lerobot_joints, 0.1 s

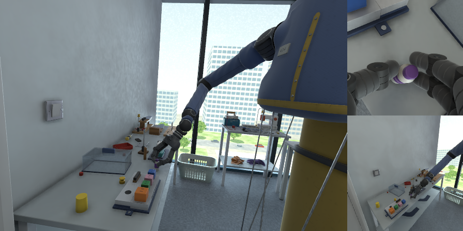R joints 38 66 -87 117 -5 -41 145, 629 -306 58, 60 18 -78, 57 -78 25, 15, tips 0 -19 175, 15 15 176, -15 22 178. Torso joints 937. Base. Camera 700 582 464, -16 -98 -15, -99 15 7
{"j1.pos": 38.1, "j2.pos": 65.6, "j3.pos": -86.7, "j4.pos": 116.8, "j5.pos": -5.0, "j6.pos": -40.7, "j7.pos": 144.9, "grip.pos": 10, "thumb_x.pos": 0.0, "thumb_y.pos": -19.0, "thumb_z.pos": 175.4, "index_x.pos": 15.2, "index_y.pos": 14.8, "index_z.pos": 176.0, "middle_x.pos": -15.2, "middle_y.pos": 21.6, "middle_z.pos": 177.8, "t1.pos": 936.8, "forward.pos": 0.0, "left.pos": 0.0, "turn_left.pos": 0.0}

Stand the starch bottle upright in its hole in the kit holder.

{"j1.pos": 38.2, "j2.pos": 65.8, "j3.pos": -86.6, "j4.pos": 117.1, "j5.pos": -5.2, "j6.pos": -40.8, "j7.pos": 145.0, "grip.pos": 0, "thumb_x.pos": 0.0, "thumb_y.pos": -8.0, "thumb_z.pos": 171.4, "index_x.pos": 15.2, "index_y.pos": 11.4, "index_z.pos": 174.6, "middle_x.pos": -15.2, "middle_y.pos": 8.6, "middle_z.pos": 173.8, "t1.pos": 936.8, "forward.pos": 0.0, "left.pos": -0.1, "turn_left.pos": 0.0}
